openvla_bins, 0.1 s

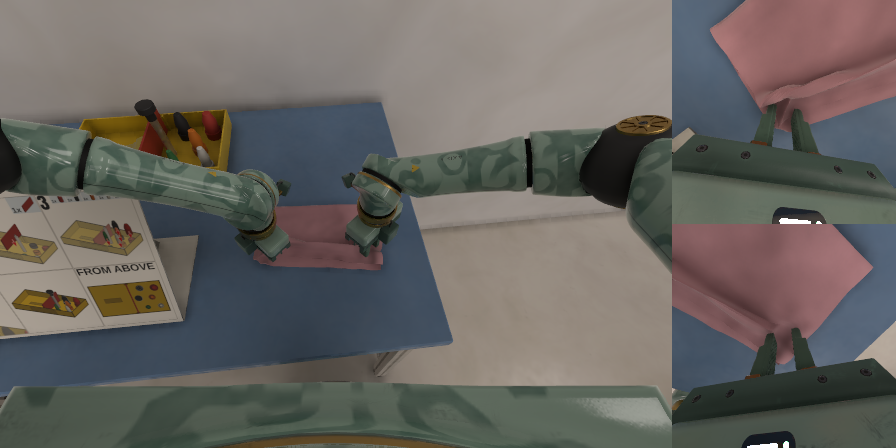R 72 47 653, 0 55 84, 69 -60 39, 22. L -148 55 651, -7 44 89, 75 62 -24, 22. Base. Head 0 57. Camera 594, 0 -54 -84

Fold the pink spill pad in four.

128 127 127 128 128 128 52 128 127 127 128 128 128 52 128 128 128 128 128
